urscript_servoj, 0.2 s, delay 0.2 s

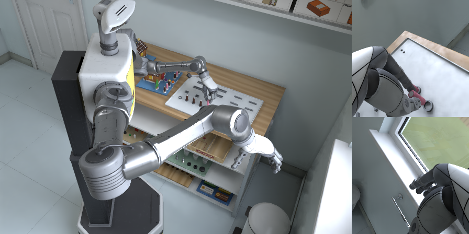R joints 78 108 -66 128 86 -61 46, 543 -444 495, 0 0 -100, 100 0 0, 104, tips 9 -10 133, 25 112 135, 7 113 135, -11 113 131. L joints 3 38 -4 109 59 -70 -31, 535 357 71, 4 -4 -100, -69 72 -6, 2, tips 16 -37 134, 17 -62 136, 7 -47 72, -11 -44 64. Torso joints 842. Base. Camera 251 -1039 1265, 5 72 -69, 100 -3 4
servoj([1.3656, 1.8804, -1.1485, 2.2270, 1.4976, -1.0669, 0.7972]) # right
rq_move(0) # right
set_thumb([0.009, -0.010, 0.133]) # right
set_index([0.025, 0.112, 0.135]) # right
set_middle([0.007, 0.113, 0.135]) # right
set_ring([-0.011, 0.113, 0.131]) # right
servoj([0.0531, 0.6549, -0.0753, 1.9072, 1.0329, -1.2248, -0.5325]) # left
rq_move(251) # left
set_thumb([0.016, -0.037, 0.134]) # left
set_index([0.017, -0.062, 0.136]) # left
set_middle([0.007, -0.047, 0.072]) # left
set_ring([-0.011, -0.044, 0.064]) # left
set_torso([0.842])
set_base([0.000, 0.000, 0.0000])

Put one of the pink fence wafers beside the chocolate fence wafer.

servoj([0.0503, 0.6637, -0.0676, 1.9233, 1.0415, -1.2343, -0.5222]) # left
rq_move(255) # left
set_thumb([0.017, -0.048, 0.130]) # left
set_index([0.019, -0.051, 0.132]) # left
set_middle([0.007, -0.049, 0.068]) # left
set_ring([-0.011, -0.046, 0.061]) # left
set_base([0.000, 0.000, 0.0003])
